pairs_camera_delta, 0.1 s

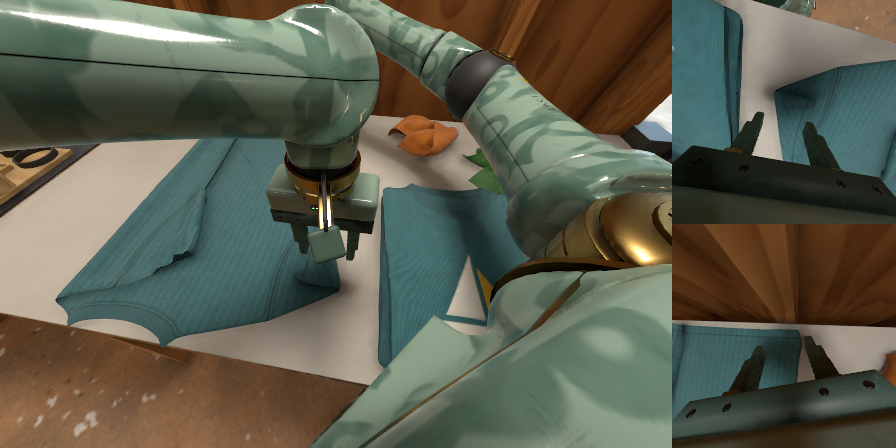R 9 -368 648, -6 15 99, 100 -7 7, 55. L -12 32 334, 0 62 78, -99 -13 10, 55. Base. Head -40 52. Camera 1191, 0 -62 -78

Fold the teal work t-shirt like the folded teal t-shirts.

R: position x=+3 y=+13 z=+25 rotation rx=-1.0 ry=-1.2 rz=+0.9 | L: position x=-1 y=+18 z=+22 rotation rx=+1.0 ry=-2.3 rz=+1.9 | base forward=+0 left=+0 turn_left=+0.0 | head pan=+0.1 tilt=-0.1
